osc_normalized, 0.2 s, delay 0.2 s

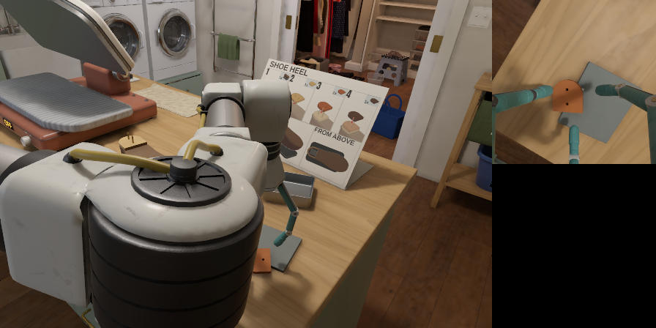R 480 -417 58, 0 0 -100, 99 10 0, 69, tips 0 -41 199, 36 21 200, -35 21 200. Base. Camera 43 -702 543, 69 51 -51, 61 -79 4

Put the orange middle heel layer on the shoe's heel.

[0.000, 0.000, 0.000, 0.000, 0.000, 0.000, 0.20, 0.000, 0.000, 0.000, 0.000, 0.000, 0.000, 0.000, 0.000, 0.000, 0.000, 0.000, 0.000]
